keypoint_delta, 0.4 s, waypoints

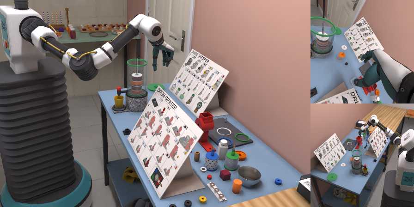R 43 483 1350, 0 100 0, 59 0 81, 68, tips 15 6 124, 24 88 125, 6 88 125, -10 40 66, -21 39 59. Base. Camera 822, 2 45 89, 100 -4 0

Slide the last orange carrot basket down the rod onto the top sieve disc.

R499500499503500504498499497t500500500i500500500m500500500r499500500l499500500 B467454535
